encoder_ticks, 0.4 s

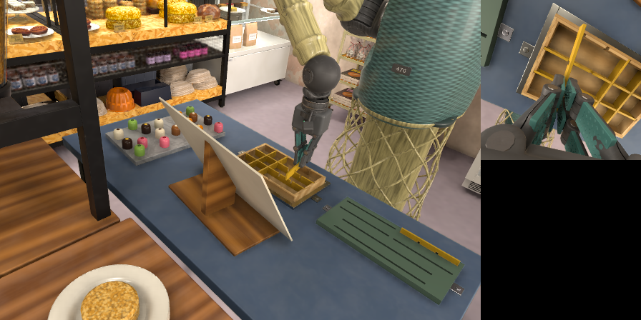R joints 123 23 43 110 -67 -52 63, 679 -63 82, 0 0 -100, 6 -100 0, 3. Torso joints 659. Camera 1456 272 586, -69 -48 -54, -61 78 10
3445,2313,2535,3305,1283,1457,2764,3,659

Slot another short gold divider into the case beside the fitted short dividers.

3450,2334,2491,3325,1260,1487,2868,0,659
